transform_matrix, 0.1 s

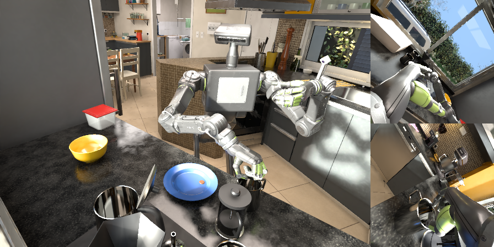R 654 -80 97, 35 8 -93, 41 88 23, 7, tips 18 31 106, 18 62 108, 6 44 74, -10 42 64, -21 39 59. L 456 49 356, -28 -96 -5, -96 27 5, 96, tips 15 12 123, 21 -106 124, 4 -106 125, -13 -107 122, -28 -104 102. Camera 1185 -361 584, -89 9 -45, 9 100 3
right matrix: -0.842 0.412 0.348 0.654 0.465 0.881 0.082 -0.080 -0.273 0.231 -0.934 0.097; gripper: 0.007; thumb: 0.018 0.031 0.106; index: 0.018 0.062 0.108; middle: 0.006 0.044 0.074; ring: -0.010 0.042 0.064; little: -0.021 0.039 0.059
left matrix: 0.035 -0.960 -0.277 0.456 -0.067 0.275 -0.959 0.049 0.997 0.052 -0.055 0.356; gripper: 0.096; thumb: 0.015 0.012 0.123; index: 0.021 -0.106 0.124; middle: 0.004 -0.106 0.125; ring: -0.013 -0.107 0.122; little: -0.028 -0.104 0.102

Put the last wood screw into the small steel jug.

right matrix: -0.842 0.412 0.348 0.654 0.465 0.881 0.082 -0.080 -0.273 0.231 -0.934 0.101; gripper: 0.017; thumb: 0.017 0.020 0.107; index: 0.016 0.074 0.108; ring: -0.010 0.041 0.065
left matrix: 0.034 -0.960 -0.277 0.457 -0.067 0.274 -0.959 0.049 0.997 0.051 -0.055 0.356
